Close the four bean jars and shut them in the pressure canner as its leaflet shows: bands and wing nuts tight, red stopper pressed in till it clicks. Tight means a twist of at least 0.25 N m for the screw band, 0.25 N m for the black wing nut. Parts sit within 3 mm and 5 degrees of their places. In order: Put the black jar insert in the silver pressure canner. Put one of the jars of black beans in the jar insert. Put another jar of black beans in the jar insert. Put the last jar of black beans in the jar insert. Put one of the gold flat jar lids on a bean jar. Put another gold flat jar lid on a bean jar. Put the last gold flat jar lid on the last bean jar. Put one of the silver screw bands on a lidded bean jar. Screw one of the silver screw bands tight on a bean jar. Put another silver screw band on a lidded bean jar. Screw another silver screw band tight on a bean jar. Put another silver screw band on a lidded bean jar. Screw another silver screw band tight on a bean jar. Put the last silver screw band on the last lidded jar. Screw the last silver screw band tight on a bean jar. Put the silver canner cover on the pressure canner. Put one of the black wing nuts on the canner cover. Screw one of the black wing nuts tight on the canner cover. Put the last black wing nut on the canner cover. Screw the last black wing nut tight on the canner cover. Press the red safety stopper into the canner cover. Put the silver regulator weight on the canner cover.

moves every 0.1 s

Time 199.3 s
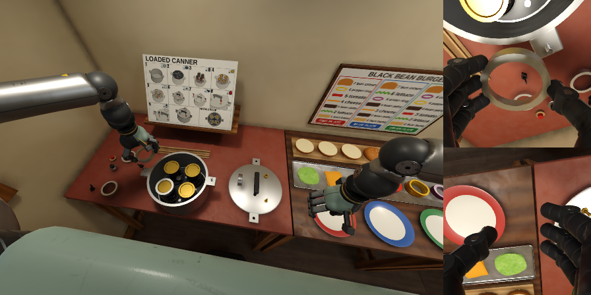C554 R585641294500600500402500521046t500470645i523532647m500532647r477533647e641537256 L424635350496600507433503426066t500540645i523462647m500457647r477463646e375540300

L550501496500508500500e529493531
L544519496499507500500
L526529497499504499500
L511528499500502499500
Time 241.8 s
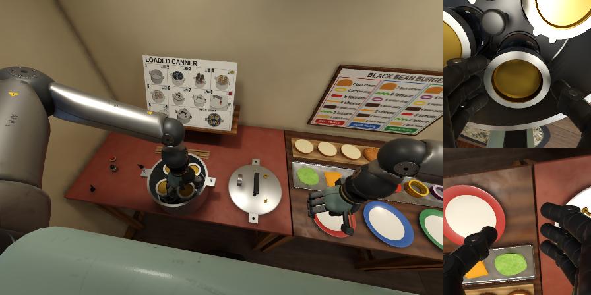C554 R585642294500600501402499521046t500470645i523532647m500532647r477533647e640537257 L464655321497600499595503530076t500547645i523460647m500453647r477459647e403547323

L499489499500456500500t500502500i500493500m500499500r500494500
L499493499500472500500t500499500i500497500m500502500
hold
Lm500502500
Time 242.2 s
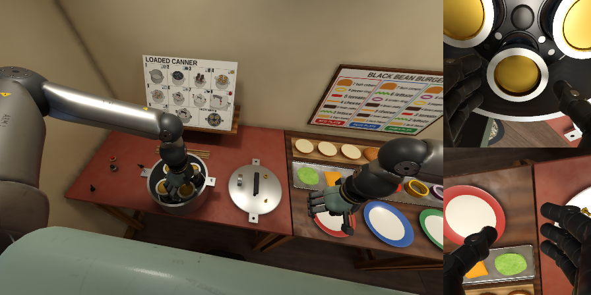C554 R585642294500600501402499521046t500470645i523532647m500532647r477533647e640537257 L464652321498600498580503560076t500547645i523455647m500454647r477455647e401547322

hold
L499500499500497500500t500498500i500502500m500502500r500502500
L499500498500480500500t500494500i500505500m500505500r500505500
L499500498501462500500t500491500i500509500m500508500r500509500
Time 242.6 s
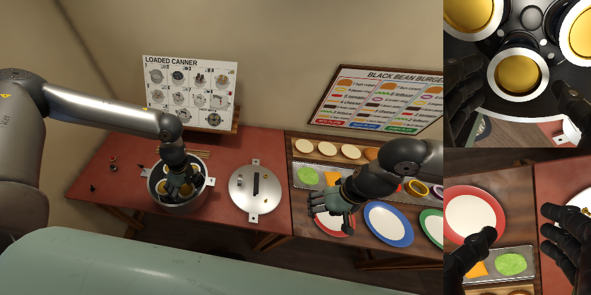C554 R585642294500600501402499521046t500470645i523532647m500532647r477533647e640537257 L464652321498600498565503576070t500545645i523458647m500457647r477457647e400547322

L499500499501454500500t500489500i500511500m500511500r500511500e497503498
L499500499500452500500t500488500i500512500m500512500r500512500
L499500498500451500500t500489500i500511500m500512500r500511500
L499500498500451500500t500494500i500503500m500503500r500503500
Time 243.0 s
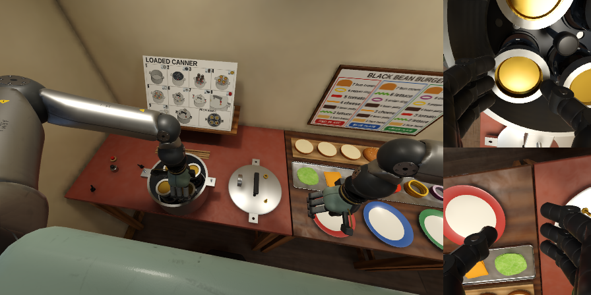C554 R585642294500600501402499521046t500470645i523532647m500532647r477533647e640538257 L464653321500600497498503600046t500533645i523470647m500469647r477470647e398550320

L500499499500450500500t500500501i500501500m500501500r500501500
L499499499500451500500t500499500i500502500m500502500r500502500e497505497
L499500498501451501500t500497500i500502500m500502500
L499500498501451501500t500488497i500506499m500506499r500506499
